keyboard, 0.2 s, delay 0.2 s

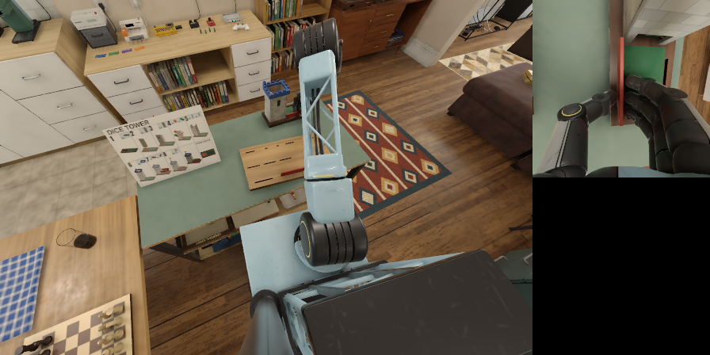R 211 790 920, -29 96 6, -33 -15 93, 11, tips 0 -18 176, 30 16 178, 0 16 178, -30 16 178. Camera 844, 0 87 49, 100 0 0

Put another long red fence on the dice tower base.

> r5 z9 thumb 0 -5 0 index 0 5 0 middle 0 5 0 ring 0 5 0
